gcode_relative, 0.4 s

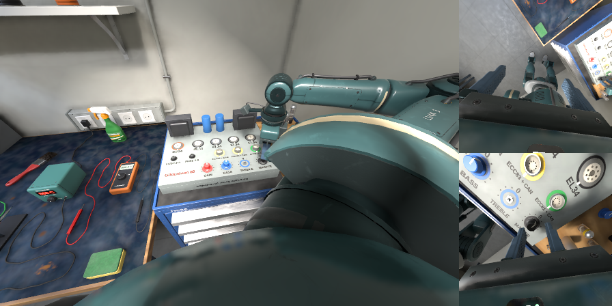R 234 -425 99, 0 0 -100, 41 -91 0, 37. L 359 143 490, 0 0 -100, 0 -100 0, 110. Base. Head -49 44. Camera 82 -62 458, 46 -54 -70, -76 -65 0

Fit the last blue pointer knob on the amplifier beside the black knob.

T1 G91 G1 X12.9 Y-46.4 Z11.6 A0.0 B-0.1 C35.7 S37.4
